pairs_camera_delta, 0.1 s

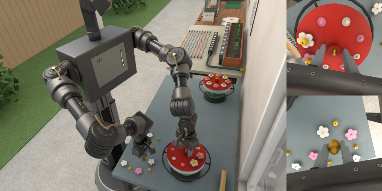R 1 331 1081, 10 77 63, -58 56 -60, 29. L 211 270 987, 9 78 62, -51 -50 70, 42. Base. Camera 1805, -10 -78 -62

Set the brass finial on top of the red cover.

R: position x=+0 y=-1 z=+0 rotation rx=+0.0 ry=+0.1 rz=-0.1 grip=-29 | L: position x=-7 y=-35 z=-20 rotation rx=-0.2 ry=-1.9 rz=-1.6 | base forward=+0 left=+0 turn_left=+0.0
